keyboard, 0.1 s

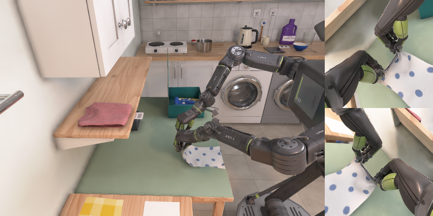R 87 691 895, -23 97 -12, -87 -26 -43, 0, tips 15 40 124, 21 51 126, 4 48 126, -12 47 122, -27 49 109. L 76 699 805, -20 97 13, 82 24 -52, 0, tips 16 -36 125, 22 -49 125, 5 -45 125, -13 -47 122, -28 -49 109. Base. Camera 1625, -1 51 86, 100 3 0

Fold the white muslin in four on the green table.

R> d3 r1 L> d3 r1
